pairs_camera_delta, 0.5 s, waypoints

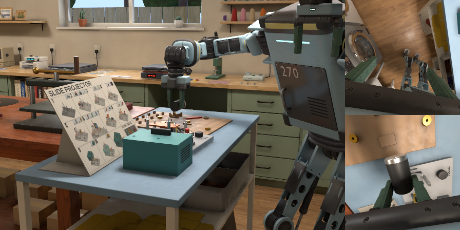R 14 -42 1799, 1 98 22, 90 9 -43, 41. L 382 -171 1157, 0 98 22, -56 -18 81, 110. Base. Camera 1282, 0 -98 -22

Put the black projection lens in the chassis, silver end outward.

R: position x=+2 y=+49 z=-72 rotation rx=-0.1 ry=+0.0 rz=+0.0 grip=-10 | L: position x=+0 y=+0 z=+0
